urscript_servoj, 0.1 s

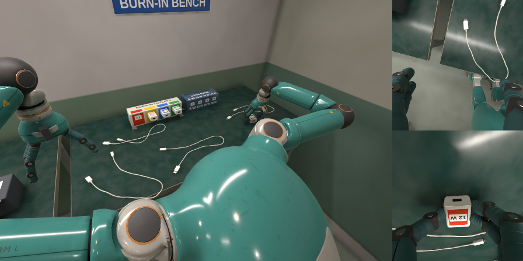R joints 140 145 -103 124 -93 82 125, 342 -553 27, 25 -13 -96, 45 89 0, 34, tips 0 -25 145, 12 26 146, -12 25 146. L joints 141 97 -67 113 -56 115 -33, 391 301 224, -1 0 -100, 0 -100 0, 126, tips 0 75 145, 12 -74 147, -12 -74 147. Torso joints 297. Base. Camera -93 260 600, 59 -52 -62, -65 -76 2
servoj([2.4400, 2.5238, -1.8041, 2.1573, -1.6278, 1.4300, 2.1765]) # right
rq_move(187) # right
set_thumb([0.000, -0.025, 0.145]) # right
set_index([0.012, 0.026, 0.146]) # right
set_middle([-0.012, 0.025, 0.146]) # right
servoj([2.4665, 1.6872, -1.1625, 1.9788, -0.9768, 2.0057, -0.5714]) # left
rq_move(0) # left
set_thumb([0.000, 0.075, 0.145]) # left
set_index([0.012, -0.074, 0.147]) # left
set_middle([-0.012, -0.074, 0.147]) # left
set_torso([0.297])
set_base([0.000, 0.000, 0.0000])

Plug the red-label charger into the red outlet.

servoj([2.4364, 2.5156, -1.7553, 2.1527, -1.5998, 1.4663, 2.1778]) # right
rq_move(218) # right
set_thumb([0.000, -0.002, 0.136]) # right
set_index([0.012, 0.007, 0.141]) # right
set_middle([-0.012, 0.008, 0.140]) # right
